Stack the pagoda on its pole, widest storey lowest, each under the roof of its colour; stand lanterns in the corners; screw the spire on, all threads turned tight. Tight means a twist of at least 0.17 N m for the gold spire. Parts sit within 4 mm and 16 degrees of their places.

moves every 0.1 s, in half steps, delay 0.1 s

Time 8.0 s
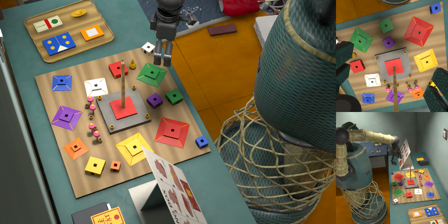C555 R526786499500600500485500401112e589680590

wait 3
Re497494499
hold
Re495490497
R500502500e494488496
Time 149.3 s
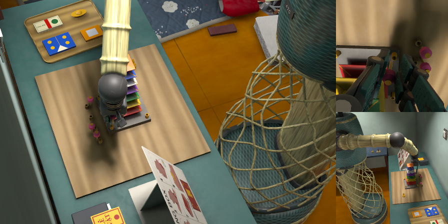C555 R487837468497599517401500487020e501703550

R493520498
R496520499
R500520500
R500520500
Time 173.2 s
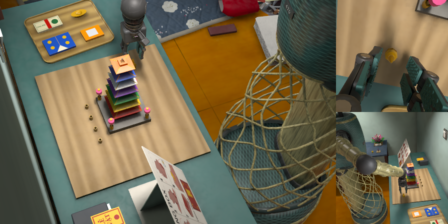C555 R500841542500600500406500466041e520704630

hold
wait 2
R502510499500498500500
R502524499
R502536499500498500500
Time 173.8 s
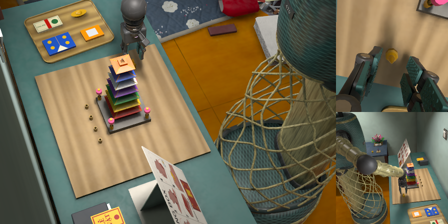C555 R501843542500600500406500466041e520704630

R502542499
R502546499
R500544500e494534489
R500534500
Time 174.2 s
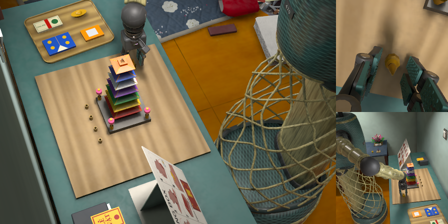C555 R501853542500600500406500465041e518709627

R500522500
hold
R502502499
hold
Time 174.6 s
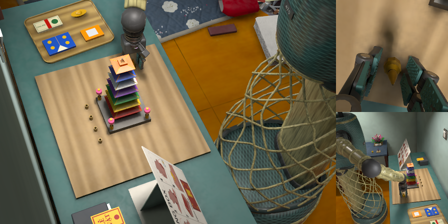C555 R501857542500600500406500465041e517713625

R500500500501500502477
hold
hold
hold
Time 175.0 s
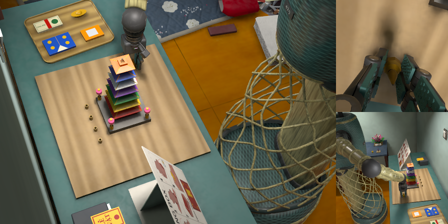C555 R501857542500600500406499465023e517713626

hold
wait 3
R501482497500498500500
R501460496500496500500
R497432490500488500500
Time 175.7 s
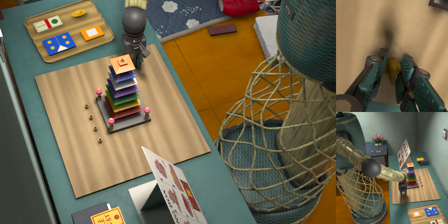C555 R501856542499600500406499465023e517712626

R494412481502480499500e504442507
R491400471501472497500e505440503
R488398464502466499500
R487400460502464499500
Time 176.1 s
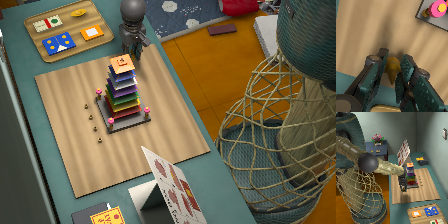C555 R499838539499600500412499452023e519701628

R486398456500462500500
R485402454499462498500
R486404452500464500500e498450482
R485406448500464500500e497454478
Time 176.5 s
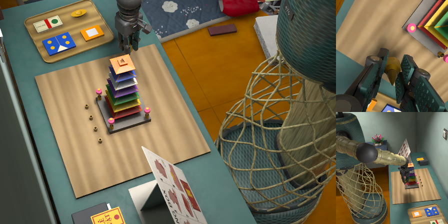C555 R496816530500600500429500429023e519687625

R486410444500464500500e495456472
R486412439502466499500e493460465
R486416433502466499500
R488424426500464500500
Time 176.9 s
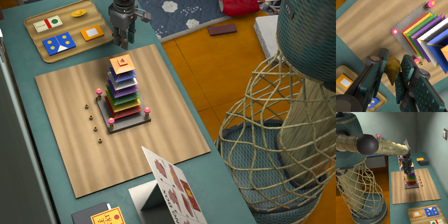C555 R493796518500600500451500413023e518677619

R489434422500464500500
R492452423500466500500
R493470428498472501500
R498486448498480501500
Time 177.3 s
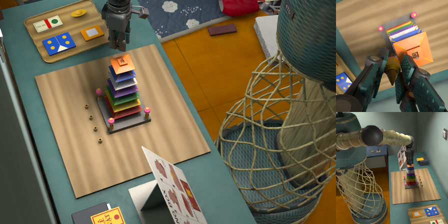C555 R491781501500600501476501403023e515670607

R500494468500488500500
R502500487500494500500
R501500496
hold
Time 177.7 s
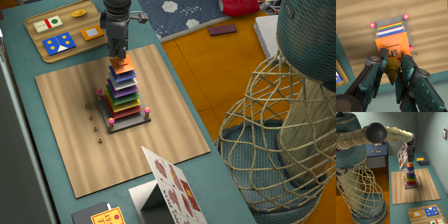C555 R491780493500600500487500401023e512670600

hold
R508506498
R516512497
R516518497
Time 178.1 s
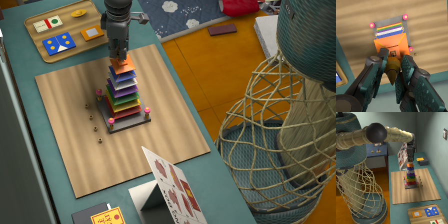C555 R492781493500600500487500401023e512670600

R510522499
R504522501
R500518500
R500514500
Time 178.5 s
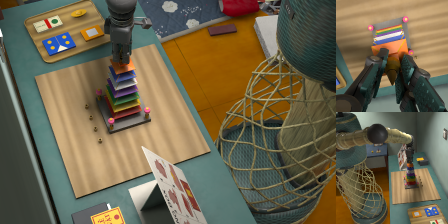C555 R493785493500600500487500401023e511672599

R502510499
R500506500
hold
hold
R500506500500530500500
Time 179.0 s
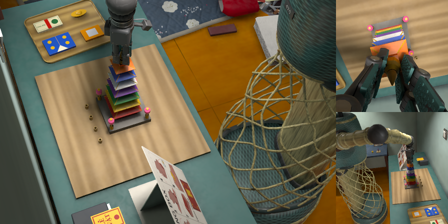C555 R494786493500600500487500401023e511673598

R500506500500562500500
R500506500500582500500
R500506500499594498500
R500506500499600498500
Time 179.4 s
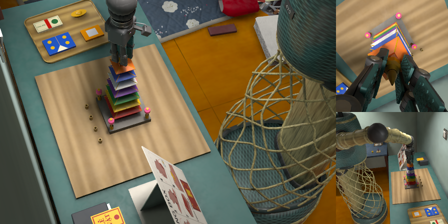C555 R494786493500600500450500413023e511671597

R500506500500602500500
R500506500500602500500
R500504500499602498500
R500504500499600498500e501490491
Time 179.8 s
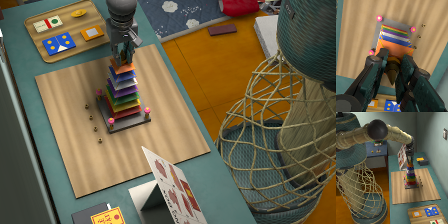C555 R494786493500600500404500471023e512667595

R500504500500600500500
R500504500500602500500
R499504498499602498500
R499504498499602498500
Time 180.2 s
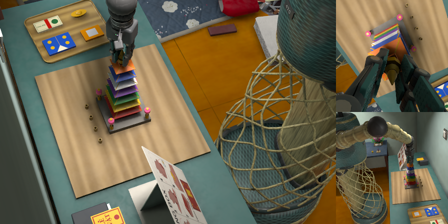C555 R494786493500600500411500545023e513663592

R499504498500602500500
R499504498500602500500
R499504498500602500500
R499504498499600498500
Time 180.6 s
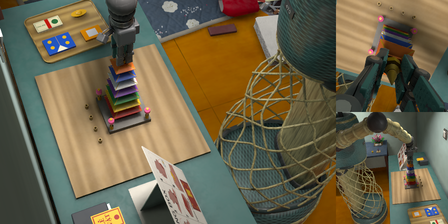C555 R494786493500600500467500594023e514657588

R499502498499600498500
R499502498500600500500
R501502497500600500500
R501502497498602501500
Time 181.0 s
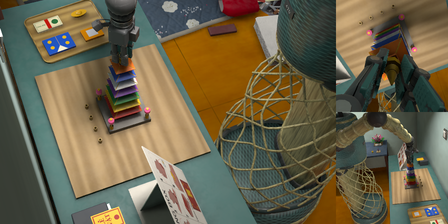C555 R493786493500600500541500591023e516651582

R501502497498600501500
R499502498499588498500
R499502498499572498514
R499502498500542500500
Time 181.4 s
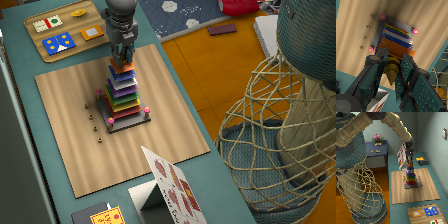C555 R494787493500600500591500542023e518644575

R499500498500514500500
hold
hold
hold
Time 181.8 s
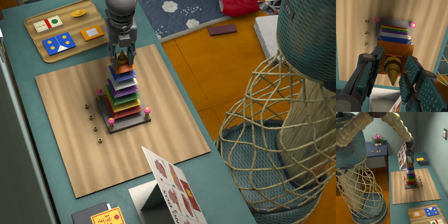C555 R493787493500600500597500523037e519642572

hold
R502500499500470500500
R502500499501438502500
R501500502501416502500
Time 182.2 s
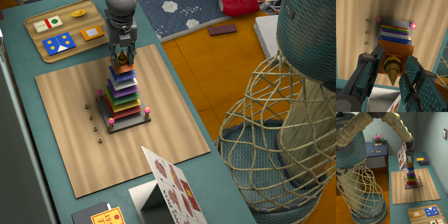C555 R494787493500600500595500532037e519643573

R500500500500404500500
R500500500500398500500
R500500500501398502500
R500500500501398502500
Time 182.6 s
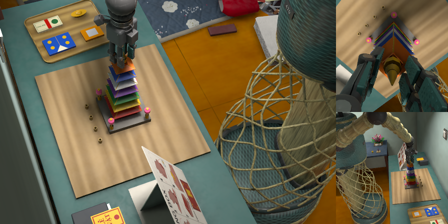C555 R493787493500600500552500586037e516650582

R502500499501398502500
R500500500500398500500
R500500500500398500500
R500502500501396502500
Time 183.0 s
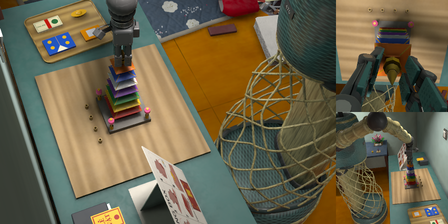C555 R494786493500600500477500597037e514657588

R500500500501398502500
R501500497500398500500
R501500497500398500500
R500500500501398502500
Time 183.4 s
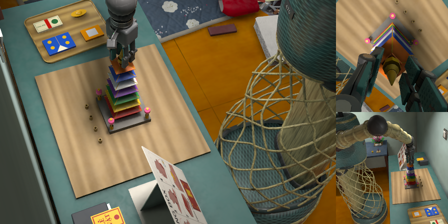C555 R493787493500600500415500553037e512663592

R501500502501396502500
R502498499501398502500
R502500499500398500500
R499500498500398500500
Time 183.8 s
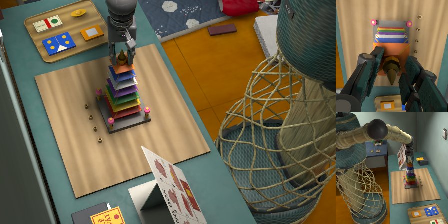C555 R494786493500600500403500478037e512667595

R500500500501398502500
R500500500501398502500
R502500499501398502500
R500500500503396501500
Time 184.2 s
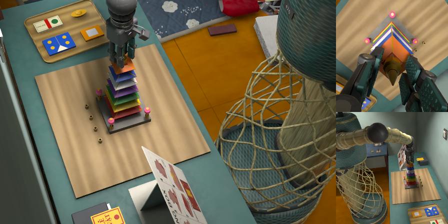C555 R493786493500600500446500416037e511671598

R500500500502396499500
R499498498500398500500
R500498500501398502500e498522513
R502500499501398502500
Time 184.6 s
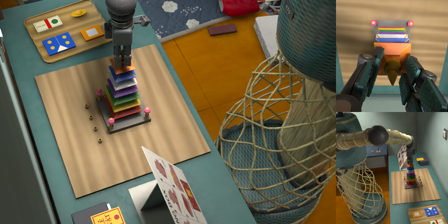C555 R493786493500600500522500402037e511674599

R502502499500402500500
R499500498500410500500
R500500500500426500500
R502500499501458502500
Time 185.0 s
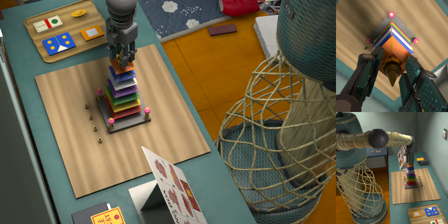C555 R493786493500600500582500442037e510678601

hold
R500498500500498500500
R500498500500500500482
hold
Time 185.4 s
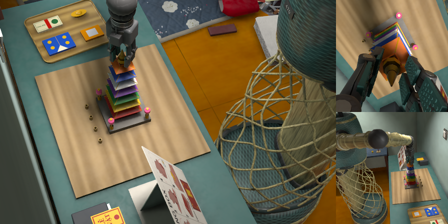C555 R494786493500600500591500459037e510678601

hold
R499500498
R500500500500506500500
R500502500500532500500
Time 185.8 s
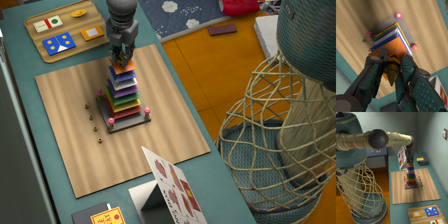C555 R494786493500600500591500458023e510678601

R500504500499560498500
R500504500499582498500
R500504500499594498500
R500504500499600498500
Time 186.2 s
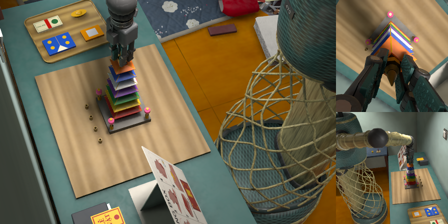C555 R494786493500600500568500426023e511677601

R500504500499602498500
R500504500500602500500
R500504500500600500500
R500504500499600498500e500494494
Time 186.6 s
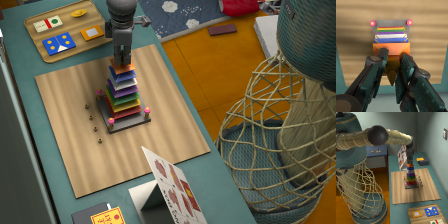C555 R494786493500600500498500400023e511673599

R500504500499600498500
R500504500499600498500
R500504500499600498500
R500504500499602498500
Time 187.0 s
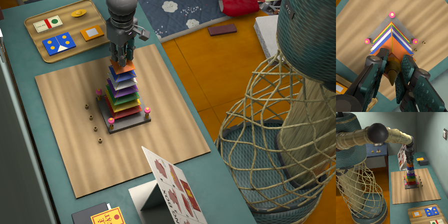C555 R494787493500600500431500428023e511671597

R500504500500600500500
R500504500500602500500
R500504500499604498500
R500502500499606498500
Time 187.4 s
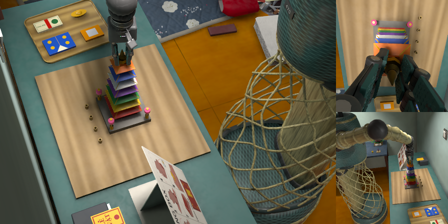C555 R494787493500600500400500496023e512666595

R500502500499606498500
R500502500500606500500
R500502500500604500500
R500502500499604498500
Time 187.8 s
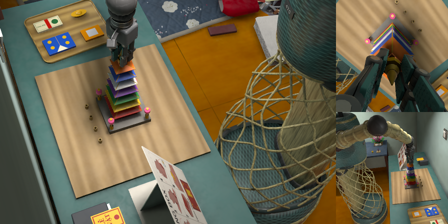C555 R493787493500600500428500569023e513661591

R500502500499604498500
R500502500499604498500
R500502500499604498500
R500502500500606500500e508474474
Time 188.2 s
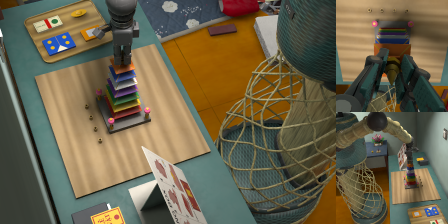C555 R493787493500600500498500600023e514656587

R500502500500606500500
R500502500499604498500
R500502500499604498500
R500502500500600500500
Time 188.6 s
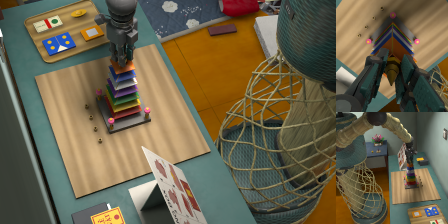C555 R493787493500600500570500571023e516649581

R499500498502586499500
R499500498502562499514
R500500500500530500500
R500500500
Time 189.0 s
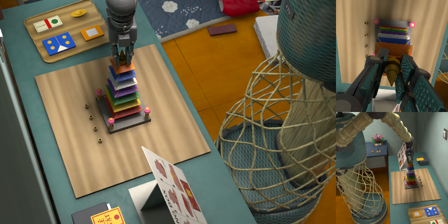C555 R493787493500600500599500512035e519642573

hold
hold
hold
R501500497500470500500
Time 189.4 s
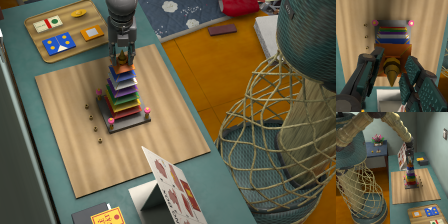C555 R493787493500600500599500511037e519642573

R500500500500438500500
R501500502500416500500
R501500502501404502500
R500500500501400502500
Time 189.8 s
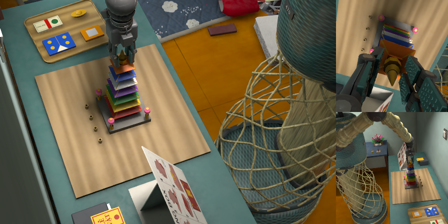C555 R493787493500600500582500558037e517649580

R501500497501400502500
R501500497500398500500
R500500500500398500500
R498500501501400502500
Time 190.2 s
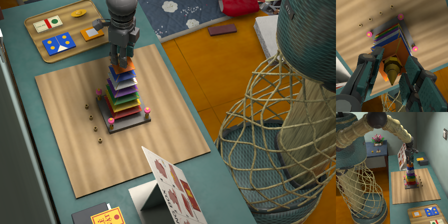C555 R494787493500600500528500596037e515654585

R500500500501398502500
R502500499501398502500
R502500499500398500500
R502500499500400500500
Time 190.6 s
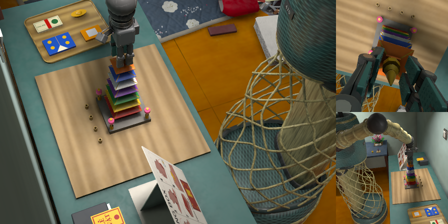C555 R493787493500600500453500588037e513660591

R500500500501398502500
R499500498501398502500
R502500499503398501500
R500498500500400500500
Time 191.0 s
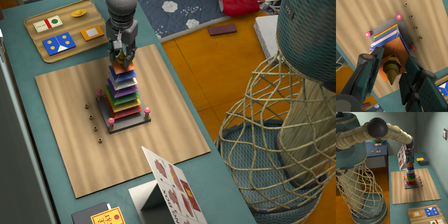C555 R493787493500600500405500530037e512665594

R500500500500400500500
R500500500500398500500
R501500497501398502500
R501500497501398502500
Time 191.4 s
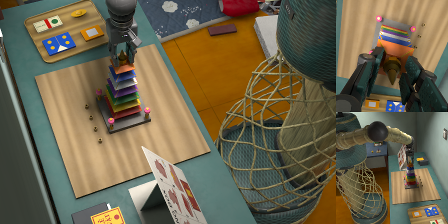C555 R493787493500600500415500447037e511670597

R502500499501398502500
R500500500500398500500
R500500500500398500500
R500498500501398502500
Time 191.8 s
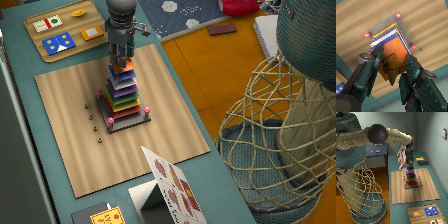C555 R494787493500600500467500405037e511673599

R502498499501398502500
R502500499503398501500e497518509
R499502498503402501500
R499500498500412500500
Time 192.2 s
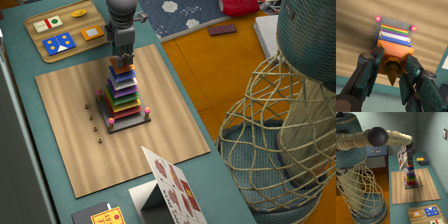C555 R494787493500600500543500410037e511676600

R500500500500428500500
R502500499500458500500
hold
hold
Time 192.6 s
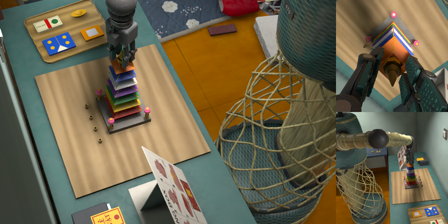C555 R493787493500600500582500443037e510678601

R500500500500500500482
hold
hold
hold
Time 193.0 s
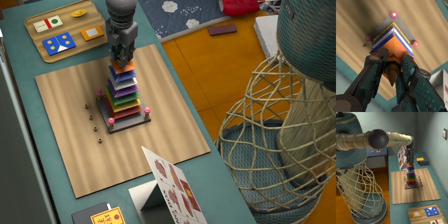C555 R494787493500600500583500444023e510678601

R500498500500506500500
R500500500500530500500
R500502500500558500500
R500502500500582500500
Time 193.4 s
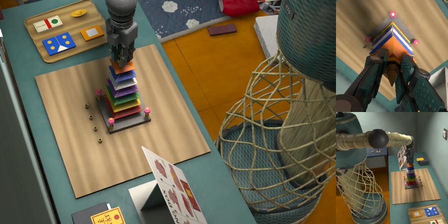C555 R493787493500600500577500437023e510678601

R500502500500596500500
R500502500499602498500
R500502500499602498500
R500502500500600500500e501494496
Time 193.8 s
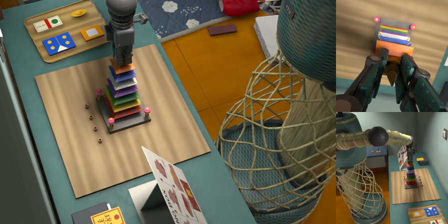C555 R493787493500600500519500402023e511675599

R500502500500600500500
R500502500499602498500
R500502500499602498500
R500502500500600500500
